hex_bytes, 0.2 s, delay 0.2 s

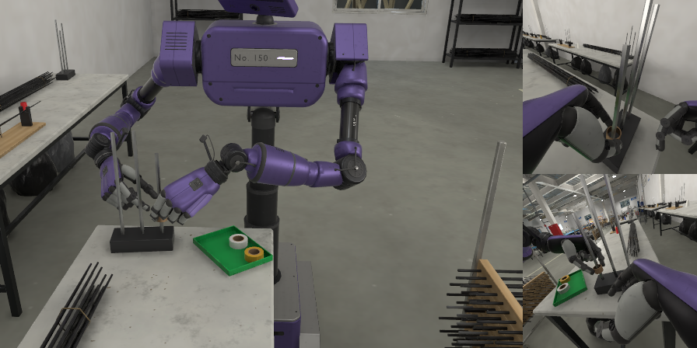R -433 884 1804, 79 60 -9, -11 0 -99, 51, tips 26 28 217, 26 135 220, 11 76 130, -17 70 116, -37 68 104. L -343 847 1622, -52 78 35, 57 1 82, 20, tips 26 -49 218, 27 -112 219, 12 -78 111, -17 -74 99, -38 -73 89. Camera 978, 1 39 92, 100 -1 0

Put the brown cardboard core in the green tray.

800800800800800800B2B80080080080080080080080080080080080080080080098680362B80C8527FDF78800800800800800800800800800800800800800800800
